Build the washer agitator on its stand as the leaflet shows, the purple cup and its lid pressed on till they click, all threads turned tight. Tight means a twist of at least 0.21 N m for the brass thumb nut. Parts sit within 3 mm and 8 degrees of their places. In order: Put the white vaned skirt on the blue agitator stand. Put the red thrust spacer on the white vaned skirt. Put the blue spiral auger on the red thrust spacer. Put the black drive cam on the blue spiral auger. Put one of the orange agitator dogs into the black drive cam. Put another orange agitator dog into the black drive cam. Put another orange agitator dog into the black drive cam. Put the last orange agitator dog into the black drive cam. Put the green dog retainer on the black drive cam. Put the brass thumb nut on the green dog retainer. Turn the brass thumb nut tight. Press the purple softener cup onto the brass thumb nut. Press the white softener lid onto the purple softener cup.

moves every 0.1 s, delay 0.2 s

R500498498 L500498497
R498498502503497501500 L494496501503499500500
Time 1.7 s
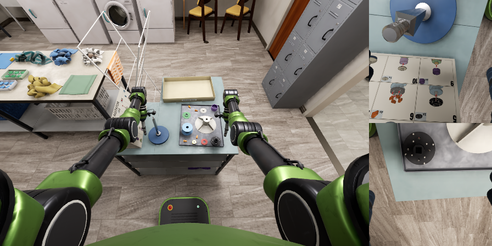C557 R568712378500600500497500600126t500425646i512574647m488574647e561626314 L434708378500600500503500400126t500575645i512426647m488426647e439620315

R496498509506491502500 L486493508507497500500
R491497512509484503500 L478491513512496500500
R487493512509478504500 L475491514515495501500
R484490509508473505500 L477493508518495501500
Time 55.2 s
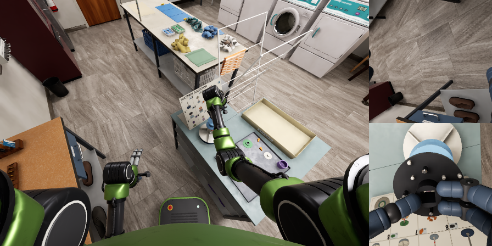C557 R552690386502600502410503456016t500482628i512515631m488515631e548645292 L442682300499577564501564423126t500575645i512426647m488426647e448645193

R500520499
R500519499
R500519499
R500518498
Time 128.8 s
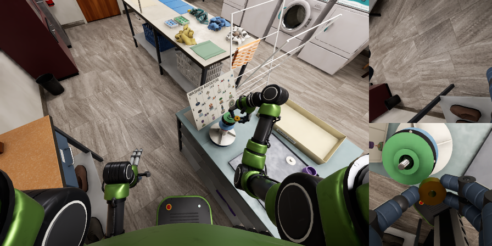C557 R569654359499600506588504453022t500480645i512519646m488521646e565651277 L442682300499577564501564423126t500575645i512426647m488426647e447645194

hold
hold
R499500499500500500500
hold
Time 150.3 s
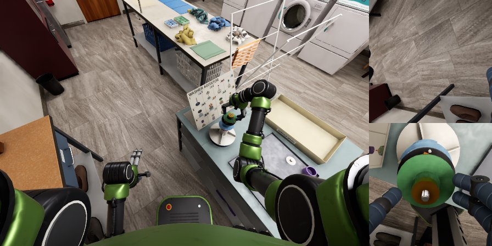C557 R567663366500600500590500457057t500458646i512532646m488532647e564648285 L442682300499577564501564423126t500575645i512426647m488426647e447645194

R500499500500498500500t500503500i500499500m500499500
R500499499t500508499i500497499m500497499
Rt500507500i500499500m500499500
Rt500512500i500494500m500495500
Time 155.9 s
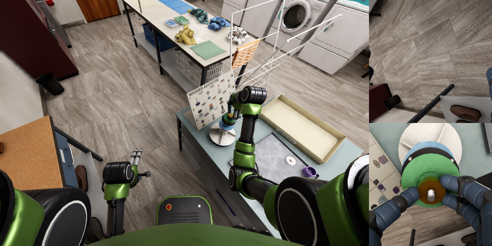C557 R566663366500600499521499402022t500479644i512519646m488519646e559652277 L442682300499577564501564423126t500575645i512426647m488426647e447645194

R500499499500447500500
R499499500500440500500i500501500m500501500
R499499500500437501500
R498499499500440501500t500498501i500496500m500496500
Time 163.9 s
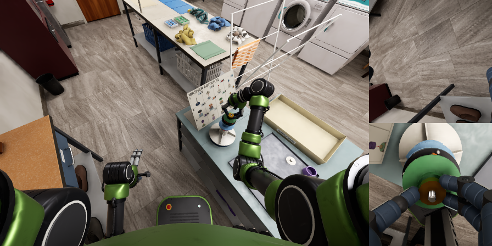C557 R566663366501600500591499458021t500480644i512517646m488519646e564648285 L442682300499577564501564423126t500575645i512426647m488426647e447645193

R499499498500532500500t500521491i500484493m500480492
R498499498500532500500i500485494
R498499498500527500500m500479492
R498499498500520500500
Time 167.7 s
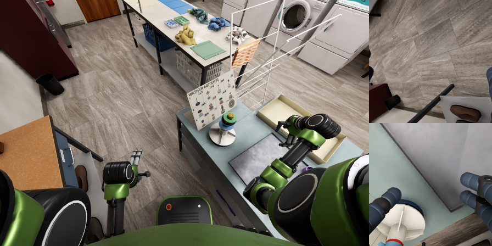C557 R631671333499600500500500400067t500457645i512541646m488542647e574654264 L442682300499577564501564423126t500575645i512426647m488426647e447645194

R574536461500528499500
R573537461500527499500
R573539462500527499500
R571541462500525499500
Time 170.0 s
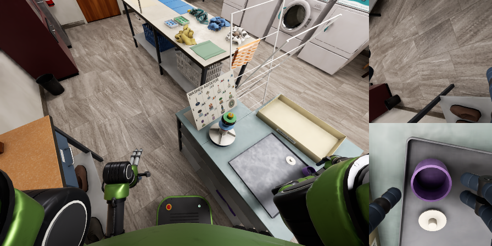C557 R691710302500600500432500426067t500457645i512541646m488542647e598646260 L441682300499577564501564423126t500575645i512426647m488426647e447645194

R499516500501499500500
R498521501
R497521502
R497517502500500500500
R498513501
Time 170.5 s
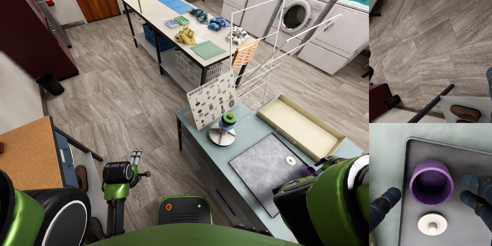C557 R691714302500600500433500426067t500457645i512541646m488542647e598646260 L441682300499577564501564423126t500575645i512426647m488426647e447645194

R499508500
hold
hold
Rt500504501i500496501m500496500
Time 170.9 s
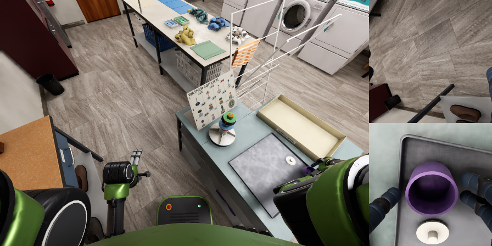C557 R690719303500600500433500426067t500457645i512541646m488542647e599645261 L441682300499577564501564423126t500575645i512426647m488426647e447645194

Rt500505501i500495501m500495500
Rt500505500i500495500m500495500
Rt500505500i500495500m500495500
Rt500505500i500495500m500495500
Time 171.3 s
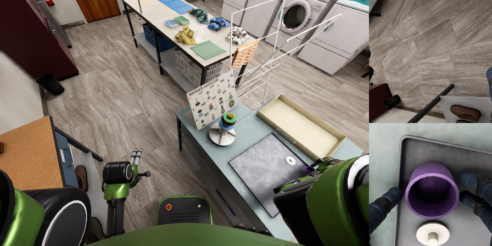C557 R690719303500600500433500426062t500460646i512539647m488539647e599645261 L441682300499577564501564423126t500575645i512426647m488426647e447645194

Rt500505500i500495500m500495500
Rt500505500i500495500m500495500
Rt500501500i500499500m500499500
Rt500511497i500492498m500492498
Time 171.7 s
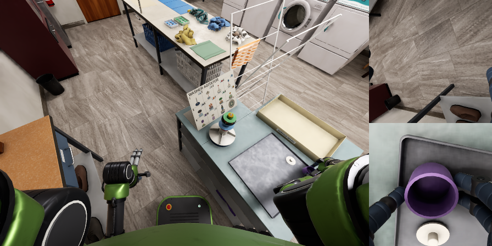C557 R690719303500600500433500426051t500466646i512533647m488533647e599645261 L441682300499577564501564423126t500575645i512426647m488426647e447645194

Rt500521494i500485496m500485496
Rt500527490i500479494m500479494
Rt500525492
Rt500525492i500478495m500478495
hold
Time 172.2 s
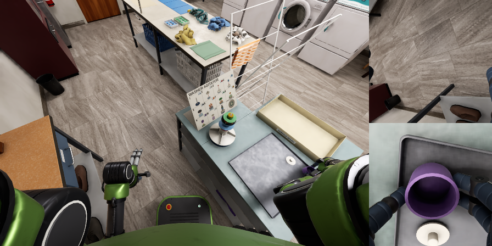C557 R690719303500600500433500426047t500469644i512532646m488533646e599645261 L441682300499577564501564423126t500575645i512426647m488426647e447645194

Ri500478494
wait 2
R498488500500499500500
R496477501500498500500
R487464506500495500500
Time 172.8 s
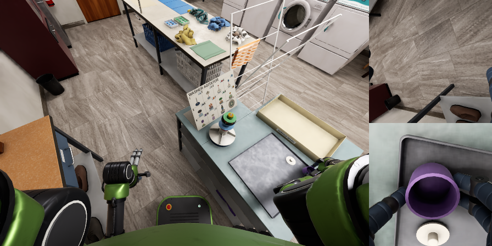C557 R690719303500600500433500426047t500469644i512532647m488533647e599645261 L441682300499577564501564423126t500575645i512426647m488426647e447645194

R476455511500492500500
R460448519500488500500
R447444525500485500500
R437445530500483501500
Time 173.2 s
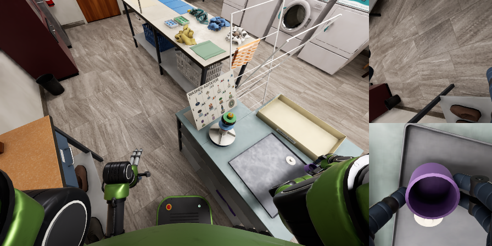C557 R685706306500600500438500421047t500469644i512532647m488533647e593648260 L441682300498577564501564423126t500575645i512426647m488426647e447645194

R432446533500481501500
R429449535500479501500
R427451536500477501500
R426454536500476501500
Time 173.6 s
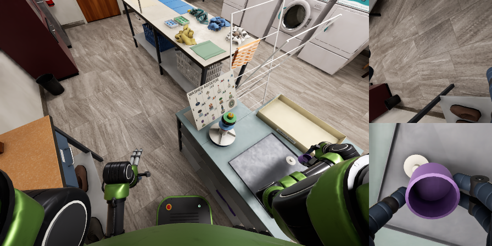C557 R668691314500600500452500412047t500469644i512532647m488533647e585652260 L442682300498577564501564423126t500575645i512426647m488426647e447645194

R425455536500476501500
R424457537500475501500
R424458537500475501500
R423460538500474501500
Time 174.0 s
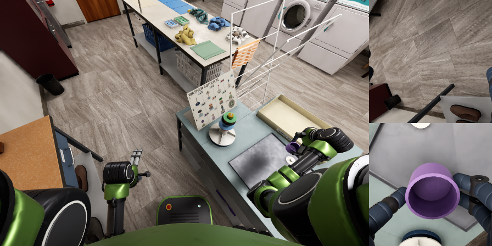C557 R645677326500600500476500403047t500469644i512532646m488533647e577654261 L442682300498577564501564423126t500575645i512426647m488426647e447645194

R423461538500475501500
R422462539500475501500
R422463539500476501500
R421465539500476501500
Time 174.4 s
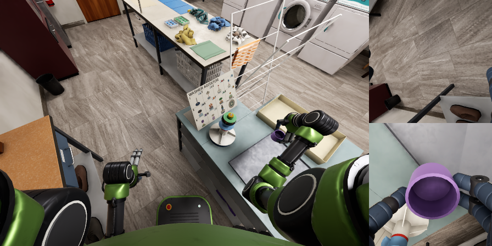C557 R622665338501600500503500400047t500469644i512532646m488533647e573654264 L442682300498577564501564423126t500575645i512426647m488426647e447645194

R420466539500477501500
R419469540500478501500
R419472540500480501500
R422478538500482501500
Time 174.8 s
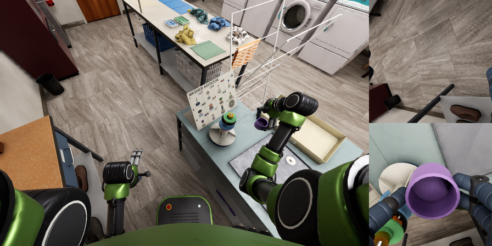C557 R597654350501600499528499404047t500469644i512532646m488533647e571652273 L442682300498577564501564423126t500575645i512426647m488426647e447645194

R428485535500485501500
R442496528500489501500
R458505520500493500500
R476508510
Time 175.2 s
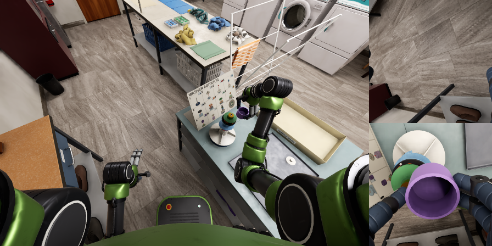C557 R574647362501600499546499411047t500469644i512532646m488533647e566649283 L442682300499577564501564423126t500575645i512426647m488426647e447645194

R489505504
hold
R499500500501500501500
hold
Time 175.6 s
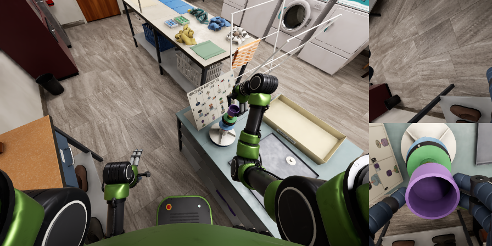C557 R565649366501600499550498413047t500469644i512532646m488533647e562648286 L442682300499577564501564423126t500575645i512426647m488426647e448645194

hold
hold
R501500500499500500500
R502501501
R503503502498500500500
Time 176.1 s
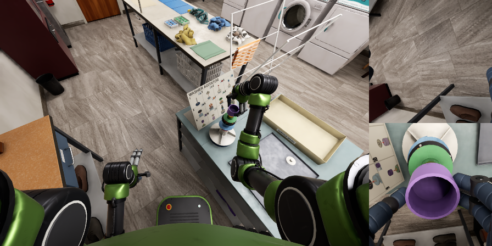C557 R565650366500600499550499413047t500469644i512532646m488533647e562648285 L442682300499577564501564423126t500575645i512426647m488426647e447645194

R502504502
R501505501
R500506499
R500506498
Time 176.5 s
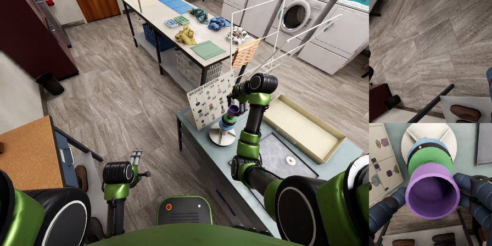C557 R566650367500600498550498413047t500469644i512532646m488533647e562648286 L442682300499577564501564423126t500575645i512426647m488426647e447645194

R499506498
R500506499
R499506499
hold
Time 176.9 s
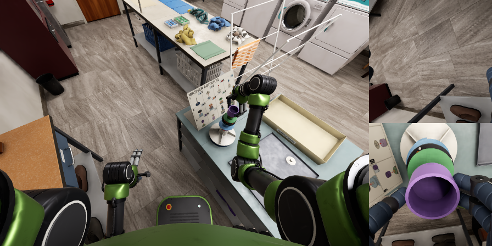C557 R566652367500600497550498413047t500469644i512532646m488533647e562648285 L442682300499577564501564423126t500575645i512426647m488426647e447645194

R500503499
hold
R500499499
hold
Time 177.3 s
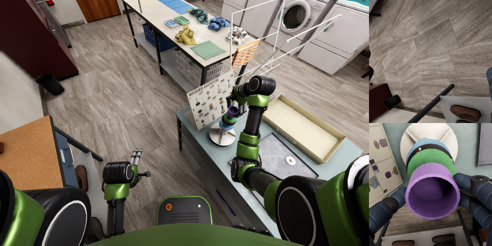C557 R566653367500600497550498413047t500469644i512532646m488533647e562649285 L442682300499577564501564423126t500575645i512426647m488426647e448645194

hold
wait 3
R500504499500500499500
R500507499t500524494m500478494
R500510499
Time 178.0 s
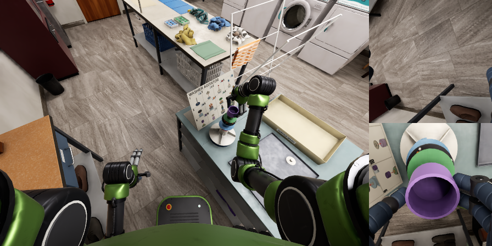C557 R566653367500600497550498413047t500469644i512532646m488533647e562649285 L442682300499577564501564423126t500575645i512426647m488426647e447645194

R500513499
R500515499
R500517499t500526492i500479495m500479495
hold
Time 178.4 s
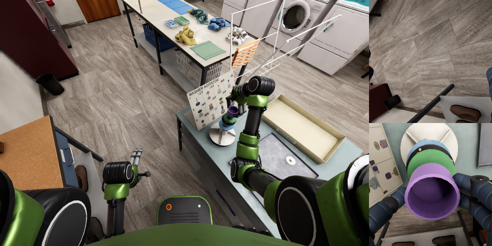C557 R566654368501600498550498413047t500468645i512532646m488532646e562649285 L442682301499577564502564423126t500575645i512426647m488426647e448645195

hold
hold
R500508499
R500501499
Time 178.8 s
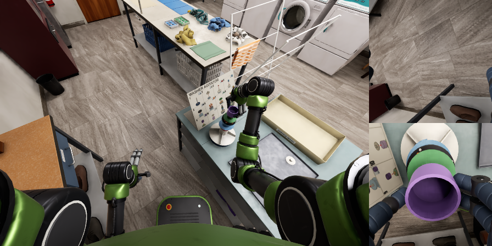C557 R566654368501600499550498413047t500469644i512533646m488533646e562649285 L442682301499577564502564423126t500575645i512426647m488426647e448645195

R500498499
R500497499
hold
hold
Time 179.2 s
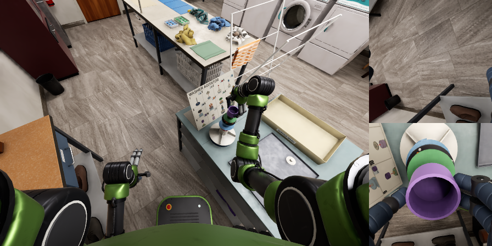C557 R566654367501600497550497413047t500469644i512533646m488533646e562649285 L442682300499577564501564423126t500575645i512426647m488426647e447645194

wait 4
R500499499t500519495i500483497m500483497
Rt500506499i500494499m500494499
Rt500499500i500501500m500501500
R500500499t500498500i500502500m500502500
Rt500497500i500503500m500503500
Rt500497500i500504500m500504500
Rt500493500i500506500m500506500
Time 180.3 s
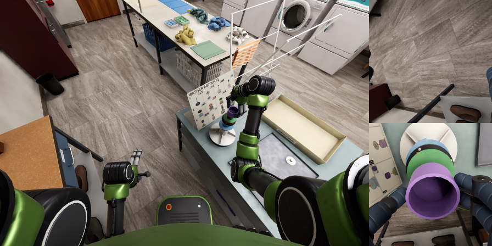C557 R566654367501600497550497413052t500467645i512535646m488535647e562649285 L442682300499577564501564423126t500575645i512426647m488426647e447645194

Rt500494501i500504500m500504500
Rm500502500
hold
Rt500499500
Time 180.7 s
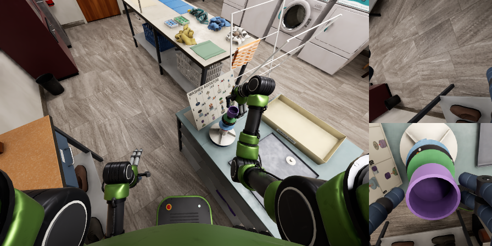C557 R566654367501600497550497413064t500459645i512540646m488540647e562649285 L442682300499577564501564423126t500575645i512426647m488426647e447645194

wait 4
R500499498
hold
hold
hold
R501490498
R505480496500502500500t500504500i500496500m500496500
R518474490500505499500t500512500i500488500m500488500
R535476483500508500500t500512500i500488500m500488500
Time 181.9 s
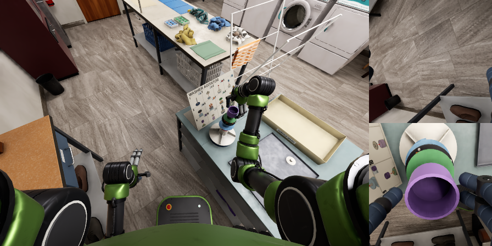C557 R566653366501600497550497413064t500459645i512540646m488540647e562649285 L442682300499577564501564423126t500575645i512426647m488426647e447645194

R555488475500512500500t500499500i500488500m500488500
R570500468500516500500t500501500i500496500m500496500
R579512464501519500500t500508498i500495499m500495499
R581520464501522500500t500504500i500497500m500497500
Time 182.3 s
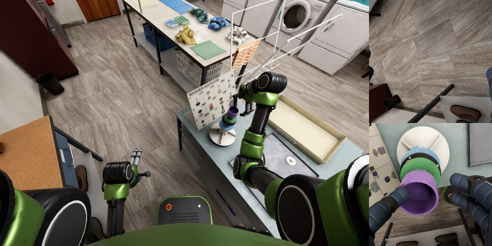C557 R575646363501600497544497410045t500467646i512529647m488529647e566648286 L442682300499577564502564423126t500575645i512426647m488426647e448645193

R580527464501523499500t500511500i500495500m500495500
R579530465500525499500t500504500m500496500
R577534465500525499500t500505500
R577536465500526499500i500498500m500498500
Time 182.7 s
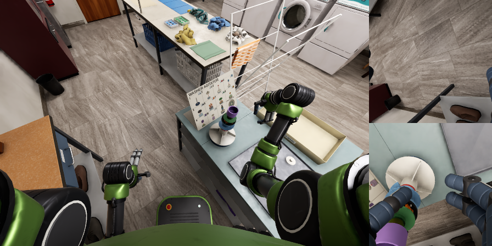C557 R599651353500600498523499403036t500471645i512524646m488524647e572650278 L442682300499577564501564423126t500575645i512426647m488426647e447645194

R576539465501527499500t500511497i500492498m500492498
R575541465501527499500t500502500i500499500m500499500
R574544466501527499500t500504499i500497499m500496499
R573546467500526499500t500497502i500503501m500503501
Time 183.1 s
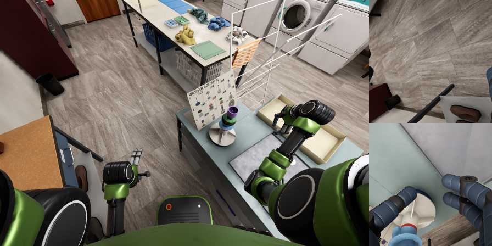C557 R627664341499600499491499400022t500480644i512518646m488519646e577652268 L442682300499577564501564423126t500575645i512426647m488426647e447645194

R571549468500525498500
R569552469500524498500
R566556471501523498500
R562560472501522498500
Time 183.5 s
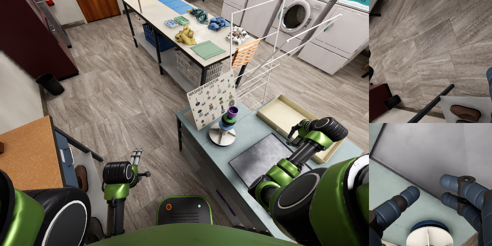C557 R647677332499600499467499406024t500478645i512519646m488519646e580652265 L442682300499577564501564423126t500575645i512426647m488426647e447645194

R554562476501519498500
R544562480500516498500
R530555486500512499500
R518544492500508499500
